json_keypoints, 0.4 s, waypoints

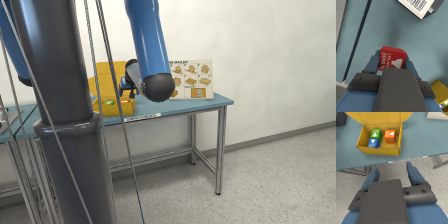R 370 -124 1025, 71 23 -67, 29 -96 -3, 78. L 603 403 948, 23 14 -96, 53 -85 0, 62. Base. Camera -713 -252 1302, 94 -6 -34, -8 -100 -4
{"right": {"points": [285.0, -152.1, 1104.9, 355.9, -77.2, 1026.3, 383.9, -171.4, 1023.3]}, "left": {"points": [575.7, 386.6, 1064.2, 624.3, 368.3, 948.5, 581.3, 438.1, 948.4]}, "base": [0.0, 0.0, 0.000]}

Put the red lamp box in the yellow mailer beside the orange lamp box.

{"right": {"points": [260.6, -151.9, 1096.0, 336.5, -72.4, 1027.2, 369.7, -164.9, 1027.1]}, "left": {"points": [557.2, 230.5, 1090.3, 597.7, 211.0, 973.3, 571.5, 278.2, 975.3]}, "base": [-0.1, -0.1, 0.000]}
